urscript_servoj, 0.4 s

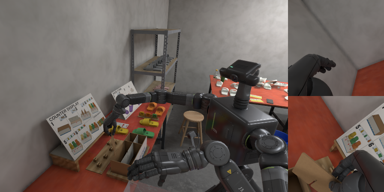R joints 86 39 -76 67 76 -67 24, 639 -253 236, -12 11 -99, 99 10 -11, 0, tips 16 41 124, 21 55 124, 4 54 122, -10 40 66, -21 39 60. L joints 61 54 -29 122 41 -76 40, 531 255 426, 57 -6 -82, -82 9 -57, 96, tips 15 12 123, 21 -106 124, 4 -106 125, -13 -107 122, -28 -104 102. Torso joints 320. Base. Camera 619 619 867, -19 -90 -40, -98 20 2
servoj([1.5007, 0.6869, -1.3297, 1.1660, 1.3349, -1.1711, 0.4209]) # right
rq_move(255) # right
set_thumb([0.016, 0.041, 0.124]) # right
set_index([0.021, 0.055, 0.124]) # right
set_middle([0.004, 0.054, 0.122]) # right
set_ring([-0.010, 0.040, 0.066]) # right
set_little([-0.021, 0.039, 0.060]) # right
servoj([1.0650, 0.9349, -0.4994, 2.1249, 0.7171, -1.3309, 0.6914]) # left
rq_move(0) # left
set_thumb([0.015, 0.012, 0.123]) # left
set_index([0.021, -0.106, 0.124]) # left
set_middle([0.004, -0.106, 0.125]) # left
set_ring([-0.013, -0.107, 0.122]) # left
set_little([-0.028, -0.104, 0.102]) # left
set_torso([0.320])
set_base([0.000, 0.000, 0.0000])

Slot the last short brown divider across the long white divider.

servoj([1.4543, 0.7554, -1.2447, 1.2868, 1.5202, -1.1786, -0.0817]) # right
set_thumb([0.017, 0.056, 0.118]) # right
set_index([0.020, 0.048, 0.122]) # right
set_middle([0.004, 0.048, 0.120]) # right
set_ring([-0.010, 0.041, 0.066]) # right
servoj([1.0645, 0.9348, -0.4999, 2.1250, 0.7161, -1.3307, 0.6918]) # left
set_base([0.000, 0.000, -0.0001])
